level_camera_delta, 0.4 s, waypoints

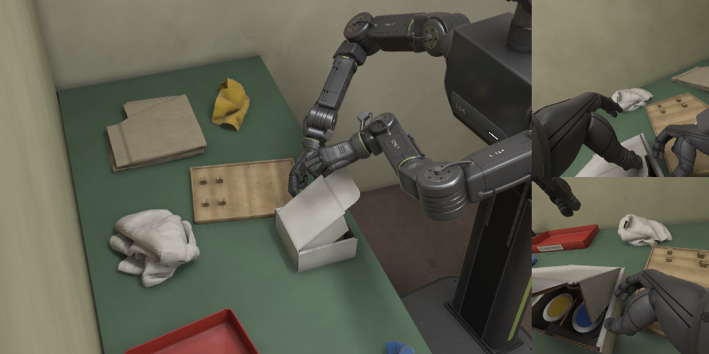R 109 1295 1373, 32 69 -65, -95 20 -26, 36, tips 13 15 105, 20 63 105, 5 64 105, -8 34 56, -18 32 50. L 122 1171 1334, -40 89 21, 87 29 40, 72, tips 13 3 104, 20 -81 106, 5 -81 105, -8 -34 55, -18 -33 50. Base. Camera 1371, 0 67 74, 100 0 0

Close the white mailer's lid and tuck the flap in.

R501501499500500500499t500500500i499499500m500500500r500500500l500500500 L500483499500500500501t500500500i500500500m500500500r500500500l500500499
